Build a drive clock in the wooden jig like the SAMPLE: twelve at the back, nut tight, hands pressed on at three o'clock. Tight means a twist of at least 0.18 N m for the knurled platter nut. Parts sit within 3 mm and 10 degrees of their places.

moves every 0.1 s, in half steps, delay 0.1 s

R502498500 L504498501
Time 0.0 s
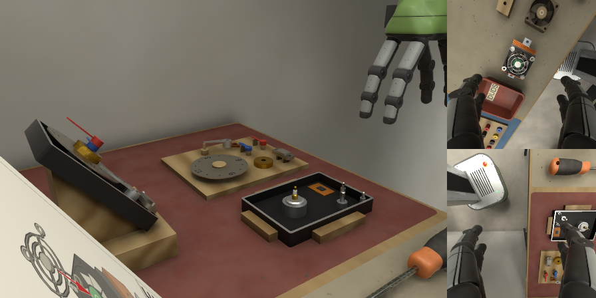C522 R565536382499600496417497445126t518426647i518574647m482574647r482426647e634501408 L587536284500600500555500584126t518574647i518426647m482426647r482574647e654491319

R477492504500496500500 L498486498497500504500
R437482509500492500500e446470483 L489468494494500511500e496498499
R409474513502488500500e421454476 L481454491493500515500e500498498
R398472513502486500500e414448479 L481450491491500517500e496498497
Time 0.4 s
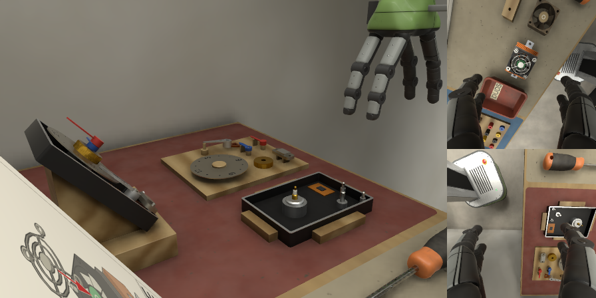C522 R557534383500600496419498442126t518426647i518574647m482574647r482426647e629498406 L585532283495600498555505584126t518574647i518426647m482426647r482574647e654492319

R398472513502486502500e412456481 L484450489491500517500
R400470515502488502500e409464484 L487450492491500515500e502498500
R400470515502488502500e405470486 L489448492491500515500
R400470515502486502500e402472489 L491448494493500517500
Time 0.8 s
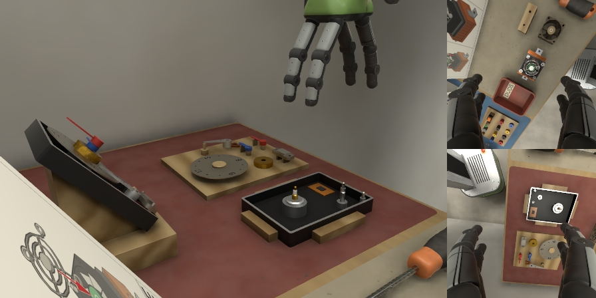C522 R536529386501600498425499434126t518426647i518574647m482574647r482426647e610488402 L581522281484598491553516583126t518574647i518426647m482426647r482574647e654491319

R398470515501486504500e402468489 L491446494493500517500
R400470513501486504500e404466492 L493448495491500515500
R400470513501486504500e406460494 L493446495491500515500
R398470515501486504500 L494446497491500517500
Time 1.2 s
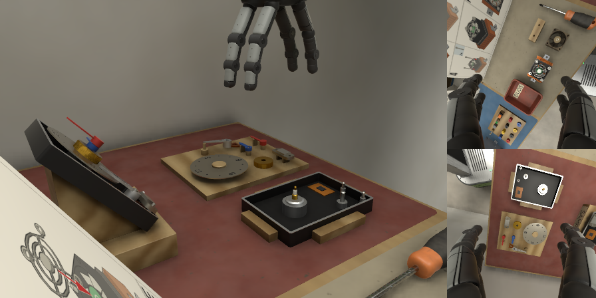C522 R514523388501600499432500427126t518426647i518574647m482574647r482426647e590481400 L578511280473595486551527582126t518574647i518426647m482426647r482574647e654491319

R406472514501488504500 L498446498491500517500
R419478512501490504500 L500446498491500515500
R446484507502492502500 L500458498494500511500
R475490504
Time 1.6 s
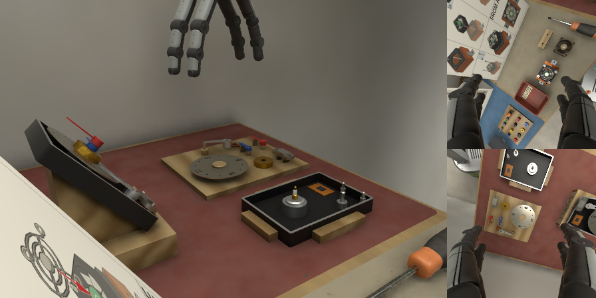C522 R495519391501600500438501422126t518426647i518574647m482574647r482426647e572472400 L577500279462590480547537580126t518574647i518426647m482426647r482574647e654491319

hold
R504498499499500504500 L506498501
hold
R504498501
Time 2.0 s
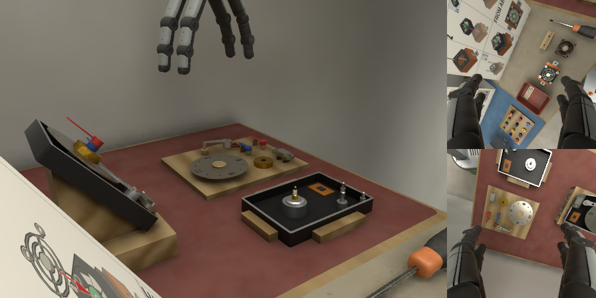C522 R494519391500600500439500421126t518426647i518574647m482574647r482426647e569471400 L577499279461590480547538580126t518574647i518426647m482426647r482574647e654491319

hold
hold
hold
R506496501 L506498501
hold
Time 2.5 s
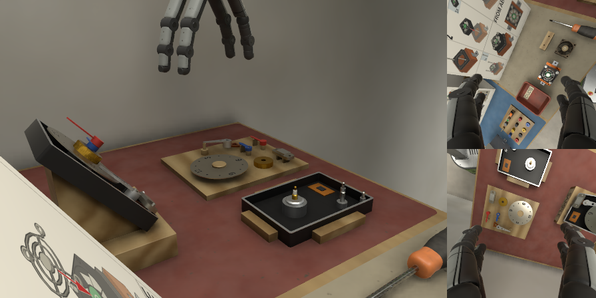C522 R494519391500600500439500421126t518426647i518574647m482574647r482426647e569471400 L577499279461590480547538580126t518574647i518426647m482426647r482574647e654491319

hold
hold
hold
hold
R502506500e496506499 L504506501e498506498
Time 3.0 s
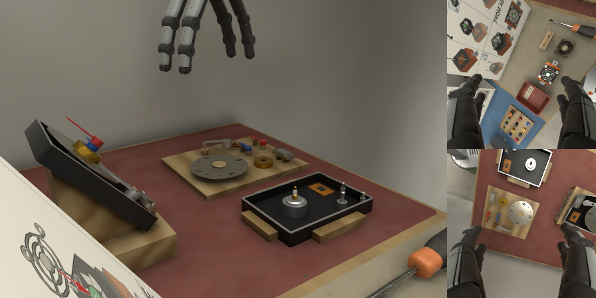C522 R494518391500600500439500421126t518426647i518574647m482574647r482426647e570471400 L577499279461590480547538580126t518574647i518426647m482426647r482574647e654491319

R504520501e496520499 L504520501e498520498
R504534501e496534499 L504534501e500534500
R504544501e498542500 L502546500e502542500
R502546500e496544499 L502548500e502542500
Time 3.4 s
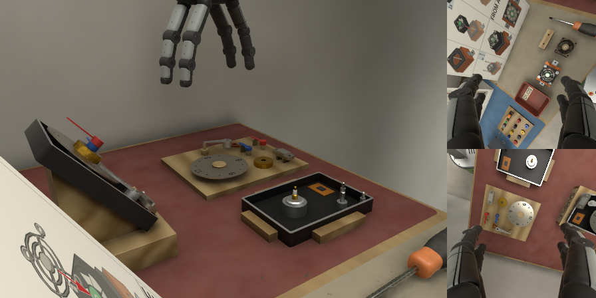C522 R494524391500600500439500421126t518426647i518574647m482574647r482426647e570475400 L577504279461590479547538580126t518574647i518426647m482426647r482574647e655495319

R504542501e496542499 L504544501e502540500
R504534501e496538499 L504534501e500536498
R506534501e498536500 L504532501e498536498
R504536501e496536499 L504534501e498538498
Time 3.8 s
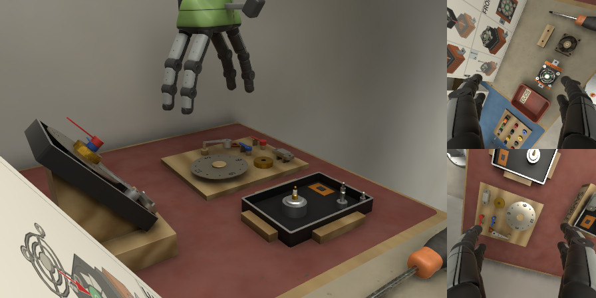C522 R494533391500600500439500421126t518426647i518574647m482574647r482426647e570484400 L577513279461590480547538580126t518574647i518426647m482426647r482574647e655504320

R504538499e496538499 L504538501e498538498
R502538498e496540499 L504538501e500538500
R502536500e496538499 L502538500e500536500
R504532501e496536499 L502534500e498536498
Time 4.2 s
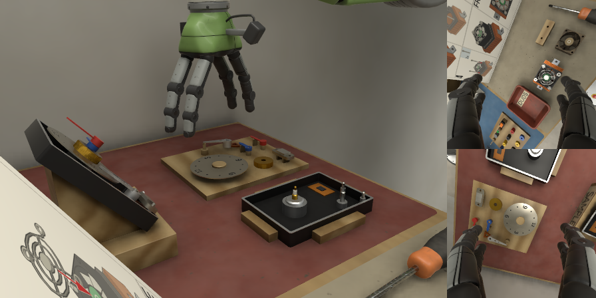C522 R494541391500600500439500421126t518426647i518574647m482574647r482426647e570492400 L577521279461590480547538580126t518574647i518426647m482426647r482574647e655512320

R504534501e496536499 L504534501e498538498
R504536501e496538499 L504534501e498538498
R502528500e496534499 L504530501e496534497
R502516500e496524499 L502518500e494524497
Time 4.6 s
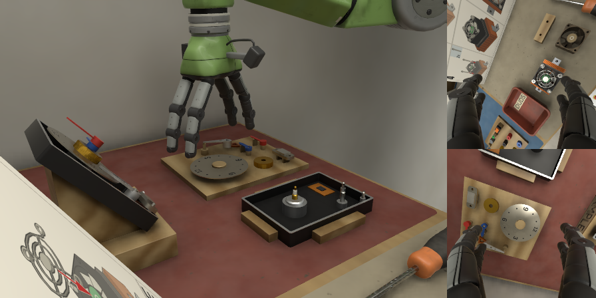C522 R494549391500600500439500421126t518426647i518574647m482574647r482426647e570500400 L577529279461590479547538580126t518574647i518426647m482426647r482574647e655520320

hold
L504498501
hold
hold
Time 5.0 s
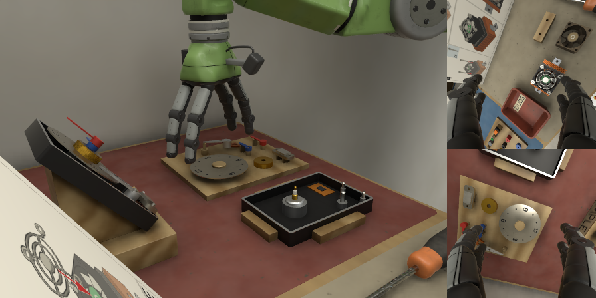C522 R494550391500600500439500421126t518426647i518574647m482574647r482426647e570503400 L577530279461590480547538579126t518574647i518426647m482426647r482574647e654523319

R504498501
hold
hold
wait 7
R504504501t500505500i500495500m500495500r500505500
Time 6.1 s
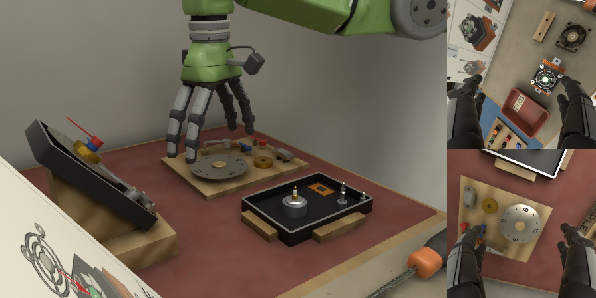C522 R494550391500600500439500421126t518426647i518574647m482574647r482426647e570503400 L577531279461590480547538580126t518574647i518426647m482426647r482574647e654523319

R506510499t500511500i500489500m500489500r500511500
R508514499t500511500i500489500m500489500r500511500
R508514499t500509500i500489500m500489500r500511500
R508514499t500507500i500496500m500496500r500504500
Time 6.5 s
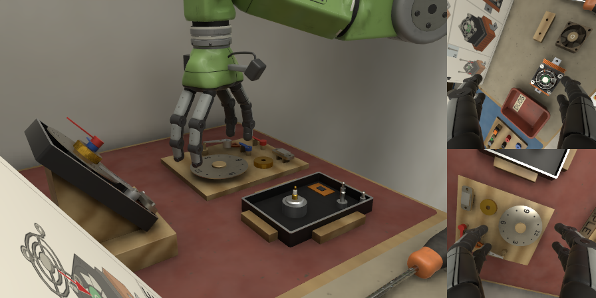C522 R494553391500600500439500421109t518437647i518562647m482562647r482437647e570504400 L577531279461590480547538580126t518574647i518426647m482426647r482574647e654523319

R506514499t500504500i500496500m500496500r500504500
R506514499t500502501i500488501m500488501r500512501
R508514499500502500500t500496500i500499500m500499500r500501500
R506518499t500500499i500500499m500500499r500500499
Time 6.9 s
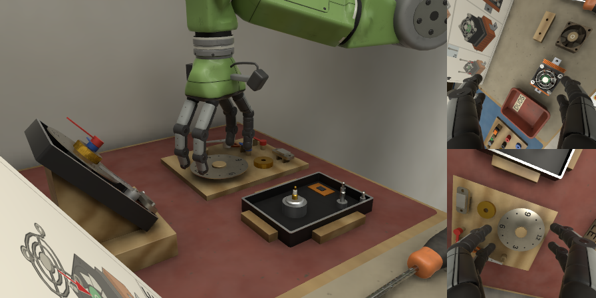C522 R495556391500600500439500421095t518442647i518554648m482554648r482446648e571506400 L577531279461590480547538580126t518574647i518426647m482426647r482574647e654523319

R504522501t500501499i500505499m500505499r500495499
R504520501
R504514501
hold
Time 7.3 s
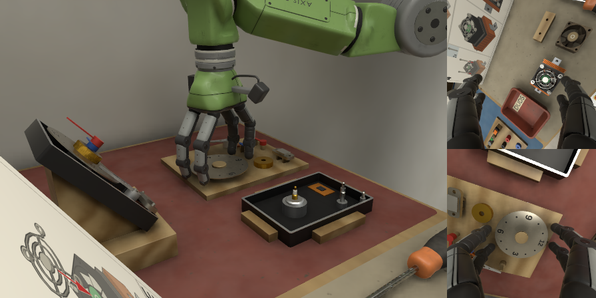C522 R496561390500600500438500421099t518442647i518557647m482557647r482443647e572509400 L577531279461590480547538580126t518574647i518426647m482426647r482574647e654523319

hold
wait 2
Rt500505500i500497500m500497500r500503500
Rt500507500i500495500m500495500r500505500
hold
